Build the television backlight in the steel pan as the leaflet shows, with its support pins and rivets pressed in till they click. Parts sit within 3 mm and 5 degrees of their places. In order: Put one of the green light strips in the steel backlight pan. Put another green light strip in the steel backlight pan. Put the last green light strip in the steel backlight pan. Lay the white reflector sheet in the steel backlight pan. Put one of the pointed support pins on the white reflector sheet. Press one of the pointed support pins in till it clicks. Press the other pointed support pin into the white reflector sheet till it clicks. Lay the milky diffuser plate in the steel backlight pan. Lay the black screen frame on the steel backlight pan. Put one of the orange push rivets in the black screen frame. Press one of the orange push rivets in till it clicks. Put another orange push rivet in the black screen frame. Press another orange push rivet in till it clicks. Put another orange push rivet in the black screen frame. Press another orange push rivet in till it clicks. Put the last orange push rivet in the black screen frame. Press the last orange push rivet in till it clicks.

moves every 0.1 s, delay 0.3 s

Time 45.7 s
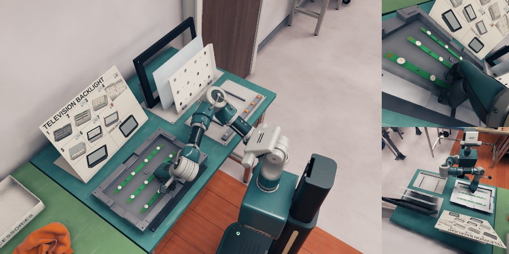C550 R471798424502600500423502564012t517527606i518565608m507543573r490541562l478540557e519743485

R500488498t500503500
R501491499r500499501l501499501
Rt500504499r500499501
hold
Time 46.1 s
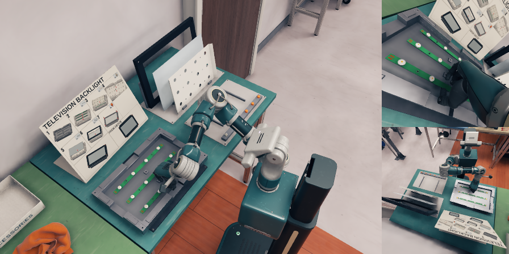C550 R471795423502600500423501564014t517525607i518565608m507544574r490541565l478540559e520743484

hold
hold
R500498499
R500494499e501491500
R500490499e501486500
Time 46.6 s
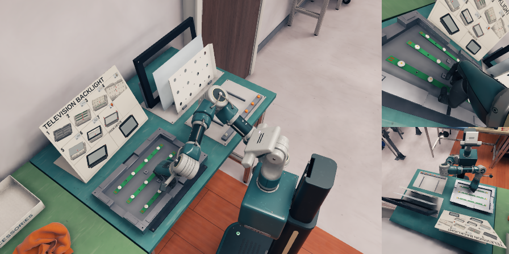C550 R471794423502600500423501564010t518529606i518565608m507544574r490540566l479539560e520742484

R501486498e501482500
R501482499e501481500
R500477499e501478500
R500475499e501476500
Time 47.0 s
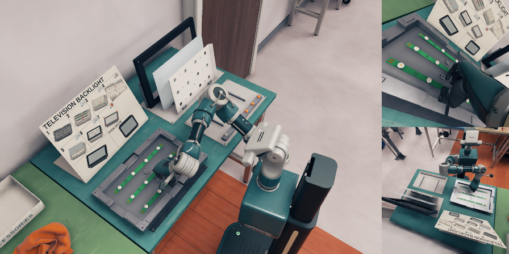C550 R471791423501600500423501564010t518529606i518565608m507544574r490540566l479539560e520739484

R501474498e501475500
R501477498e501476500
R500479499e501478500
R500482499e500479500
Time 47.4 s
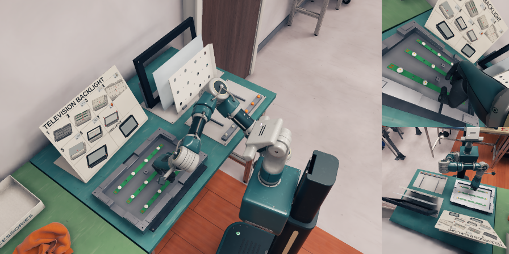C550 R471782423502600500423501564010t518529606i518565608m507544574r490540566l479539560e521730484

R501480499e500478501
R501479498e500477500
R501477499e501477500
R500478499e501478500
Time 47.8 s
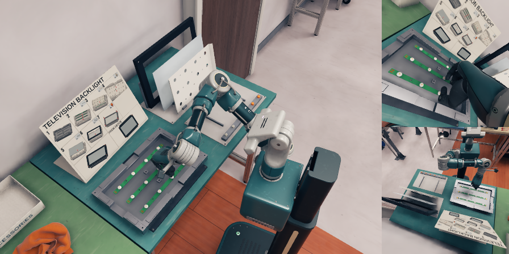C550 R471771423502600500423501564010t518529606i518565608m507544574r490540566l479539560e521719484

R500480499e501478500
R500481498e500479500
R501481498e500479500
R501480499e500479501
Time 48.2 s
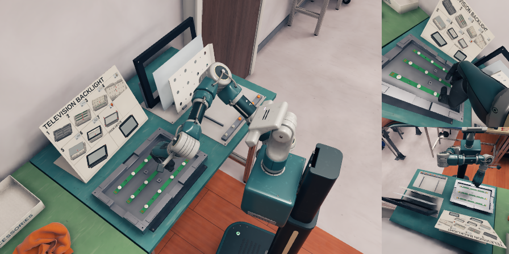C550 R471763423502600500423501564010t518529606i518565608m507544574r490540566l479539560e521712484

R501479499e501477501
R501478499e501477500
R500479498e501478500
R500481498e500479500
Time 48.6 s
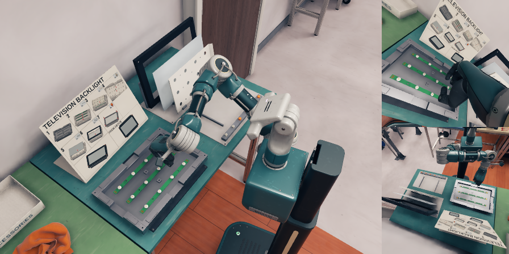C550 R471755423502600500423501564010t518529606i518565608m507544574r490540566l479539560e521704484

R500480498e500478500
R501480499e500478501
R501478499e501477501
R501478499e501477501
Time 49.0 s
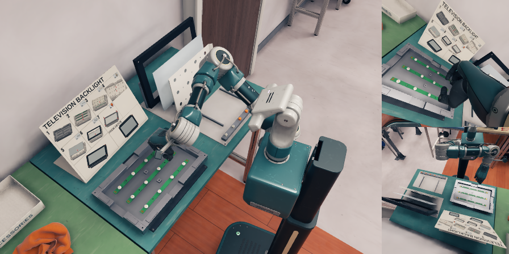C550 R471746423502600500423501564010t518529606i518565608m507544574r490540566l479539560e521695484

R500479498e501477500
R501479498e501478500
R501480498e501479500
R501481499e500480501
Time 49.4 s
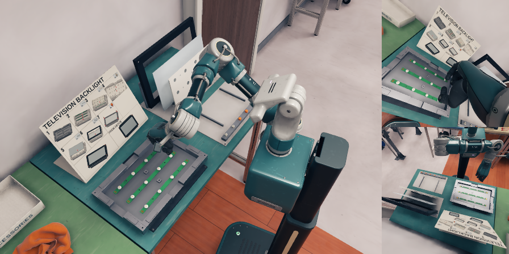C550 R471737423502600500423501564010t518529606i518565608m507544574r490540566l479539560e521686484

R500483499e500480501
R500486499e499481501
R501490498e499485500
R501495498e500491500
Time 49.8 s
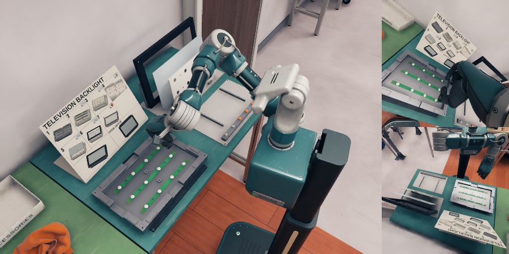C550 R471728423502600500423501564010t518529606i518565608m507544574r490540566l479539560e521675484

hold
hold
hold
Rt500497505i499504506m499500505
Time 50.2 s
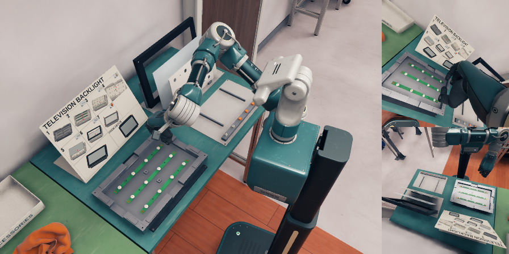C550 R471724423502600500423501564010t518529606i518565608m507544574r490540566l479539560e520671484

Rt500487514i500517515m499502521
Rt500472517i502531516m498523542
Rt500469512i505532509m500555544
Rt500473503i506522501m501553527
Rt498486499m502536508
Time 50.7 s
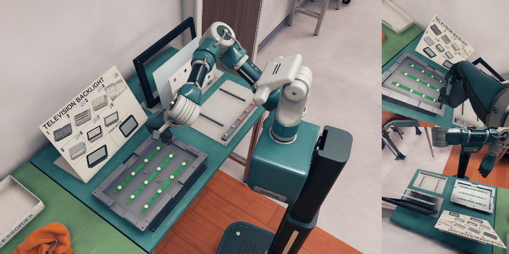C550 R471724423502600500423501564017t518525613i517571616m506543582r490540566l479539560e520671484

Rt498493498m501517499
Rt498497499
hold
Rm500501500
